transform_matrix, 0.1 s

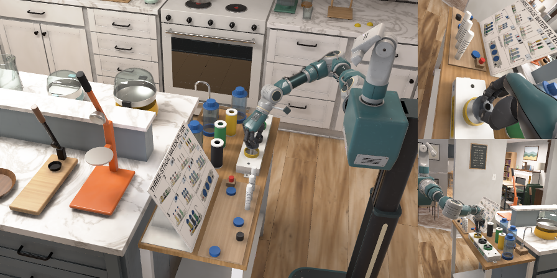R 425 -234 964, 1 1 -100, 62 79 1, 14, tips 14 32 124, 23 58 125, 6 64 125, -10 43 55, -22 42 51. Base. Camera 415 1377 2185, 10 -79 -60, -99 -14 2
matrix: -0.786 0.618 0.008 0.425 0.618 0.786 0.005 -0.234 -0.003 0.009 -1.000 0.964; gripper: 0.014; thumb: 0.014 0.032 0.124; index: 0.023 0.058 0.125; middle: 0.006 0.064 0.125; ring: -0.010 0.043 0.055; little: -0.022 0.042 0.051
base: 0.000 0.000 0.000

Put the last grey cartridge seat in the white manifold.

matrix: -0.786 0.618 0.009 0.426 0.618 0.786 0.005 -0.234 -0.004 0.010 -1.000 0.961; gripper: 0.001; thumb: 0.015 0.047 0.119; index: 0.022 0.053 0.123; middle: 0.006 0.054 0.121; ring: -0.011 0.044 0.055
